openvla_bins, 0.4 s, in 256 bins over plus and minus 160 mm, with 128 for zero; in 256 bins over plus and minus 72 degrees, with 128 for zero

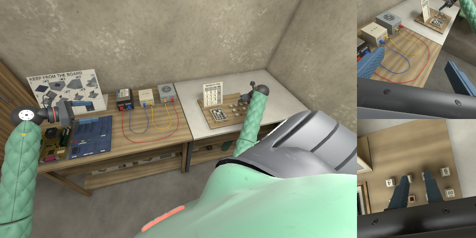R 471 -137 1099, -14 13 98, 97 -18 16, 28. L -401 -37 681, 74 -14 66, 58 64 -51, 110. Base. Camera 839, 0 -64 -77

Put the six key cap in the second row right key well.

165 121 148 129 128 128 65 128 128 128 128 128 128 255 128 128 128
